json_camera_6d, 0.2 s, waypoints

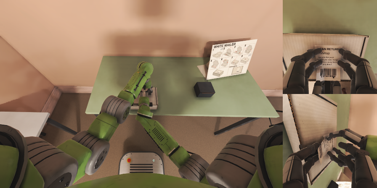R 18 20 810, 1 -38 93, 1 -93 -38, 48, tips 19 -34 147, 18 30 146, -18 30 147, -18 -35 146. L 22 -14 861, 0 53 85, 100 0 0, 43, tips 19 30 147, 18 -29 146, -18 -29 147, -18 30 147. Base. Head 0 57. Camera 808, 0 -54 -84
{"right": {"position": [0.018, 0.020, 0.810], "rotation": [-1.000, -0.011, 0.007, 0.007, -0.925, -0.379], "gripper": 0.048, "thumb": [0.019, -0.034, 0.147], "index": [0.018, 0.030, 0.146], "middle": [-0.018, 0.030, 0.147], "ring": [-0.018, -0.035, 0.146]}, "left": {"position": [0.022, -0.014, 0.861], "rotation": [0.004, -0.849, 0.528, 1.000, 0.002, -0.005], "gripper": 0.043, "thumb": [0.019, 0.030, 0.147], "index": [0.018, -0.029, 0.146], "middle": [-0.018, -0.029, 0.147], "ring": [-0.018, 0.030, 0.147]}, "base": [0.000, 0.000, 0.000], "head": [0.000, 0.999]}

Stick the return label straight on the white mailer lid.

{"right": {"position": [0.018, 0.018, 0.811], "rotation": [-1.000, -0.011, 0.007, 0.008, -0.925, -0.380], "gripper": 0.042, "thumb": [0.019, -0.031, 0.147], "index": [0.018, 0.024, 0.145], "middle": [-0.018, 0.023, 0.146], "ring": [-0.018, -0.029, 0.146]}, "left": {"position": [0.020, -0.006, 0.868], "rotation": [0.002, -0.840, 0.542, 1.000, 0.003, 0.000], "gripper": 0.055, "thumb": [0.019, 0.034, 0.148], "index": [0.018, -0.036, 0.148], "middle": [-0.018, -0.032, 0.148], "ring": [-0.018, 0.031, 0.147]}, "base": [0.000, 0.000, 0.000], "head": [0.000, 0.999]}
